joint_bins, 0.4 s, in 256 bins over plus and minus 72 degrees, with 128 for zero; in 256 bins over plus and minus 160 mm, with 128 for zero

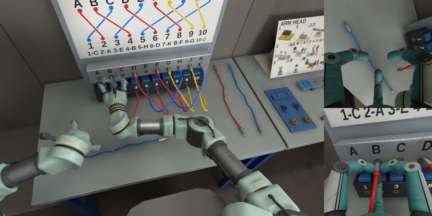R joints 73 -6 -88 73 11 -91 -117, 710 125 1043, 100 4 -4, 1 -82 -58, 9, tips 0 -14 132, 11 5 132, -10 5 132. L joints 81 56 -71 139 105 -128 -57, 471 267 1018, 57 12 -81, 82 1 58, 42, tips 0 29 133, 25 -14 132, -25 -14 132. Torso joints 353. Base. Camera 94 76 1698, 55 -16 -82, -23 -97 3

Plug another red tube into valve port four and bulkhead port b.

130 126 126 120 127 136 128 0 128 130 127 126 127 126 131 126 126 127 128 128 127 127 128 127 75 128 128 128 128 128 128 128 128 128 128 128 128 128
